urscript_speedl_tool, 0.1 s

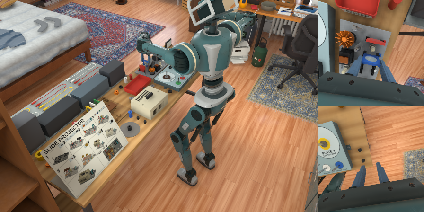R 395 1049 2009, 0 100 0, 52 0 85, 31. L -112 1116 1783, 0 100 0, -86 0 52, 49. Base. Camera 1201, -1 67 75, 100 1 0

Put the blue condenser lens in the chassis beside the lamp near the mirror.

speedl(in_tool([0.000, 0.000, 0.000, 0.00, 0.00, 0.00]), a=5) # right
rq_move(184) # right
speedl(in_tool([0.001, 0.001, 0.021, 0.00, 0.00, 0.00]), a=5) # left
rq_move(165) # left
set_base([0.000, 0.000, 0.00])
